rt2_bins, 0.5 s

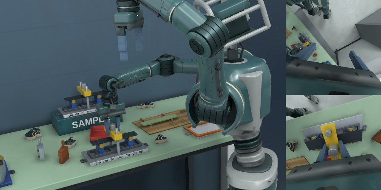R 521 -1 1004, 0 -1 -100, 70 72 0, 34. L 276 312 1421, 0 0 -100, 0 100 0, 110. Base. Camera -195 1411 1688, 35 -88 -32, -93 -36 -6

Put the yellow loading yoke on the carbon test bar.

0 128 128 129 128 128 128 141 128 128 128 128 128 128 0 128 128 128
